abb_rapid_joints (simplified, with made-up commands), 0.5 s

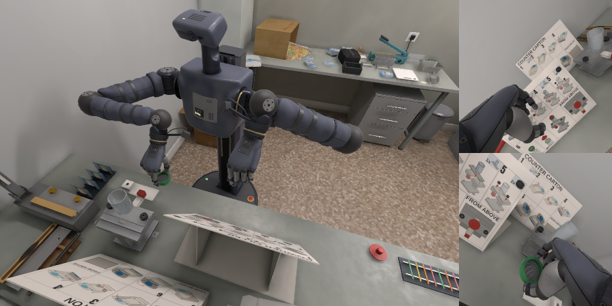R joints 93 25 -88 126 57 -91 90, 435 -1 166, 0 0 -100, 98 19 0, 35, tips 15 11 125, 14 78 125, 6 44 64, -10 41 57, -22 41 52. L joints 106 79 -68 132 88 -94 52, 401 299 315, 0 0 -100, -100 0 0, 18, tips 16 -24 124, 15 -70 125, 6 -44 74, -10 -40 66, -21 -39 60. Torso joints 662. Base. Camera 752 461 811, -62 -33 -72, -48 88 0
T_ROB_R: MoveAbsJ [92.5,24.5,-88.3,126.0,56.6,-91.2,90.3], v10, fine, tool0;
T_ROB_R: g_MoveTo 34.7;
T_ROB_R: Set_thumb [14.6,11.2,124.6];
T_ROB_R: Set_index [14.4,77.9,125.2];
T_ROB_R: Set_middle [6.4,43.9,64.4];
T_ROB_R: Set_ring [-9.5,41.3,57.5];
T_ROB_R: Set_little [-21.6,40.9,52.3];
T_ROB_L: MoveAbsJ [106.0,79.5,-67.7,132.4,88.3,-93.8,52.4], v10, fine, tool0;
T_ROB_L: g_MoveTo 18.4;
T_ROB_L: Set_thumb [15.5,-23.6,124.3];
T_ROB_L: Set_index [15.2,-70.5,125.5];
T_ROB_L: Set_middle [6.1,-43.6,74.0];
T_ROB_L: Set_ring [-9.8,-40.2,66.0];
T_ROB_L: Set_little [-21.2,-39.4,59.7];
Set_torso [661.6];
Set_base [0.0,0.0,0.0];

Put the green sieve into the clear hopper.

T_ROB_R: MoveAbsJ [101.5,26.1,-79.4,113.2,70.0,-91.5,75.1], v300, fine, tool0;
T_ROB_R: g_MoveTo 19.7;
T_ROB_R: Set_thumb [15.1,26.0,123.4];
T_ROB_R: Set_index [15.8,64.2,123.4];
T_ROB_R: Set_middle [6.4,44.9,62.9];
T_ROB_R: Set_ring [-10.1,41.9,56.4];
T_ROB_R: Set_little [-21.4,41.4,51.2];
T_ROB_L: MoveAbsJ [109.0,79.5,-70.8,132.2,88.7,-93.4,52.3], v30, fine, tool0;
T_ROB_L: Set_thumb [15.4,-23.7,124.3];
T_ROB_L: Set_index [15.0,-70.7,124.8];
T_ROB_L: Set_middle [6.1,-43.1,74.2];
T_ROB_L: Set_ring [-9.8,-40.3,65.4];
T_ROB_L: Set_little [-21.4,-39.8,59.3];
Set_torso [659.6];
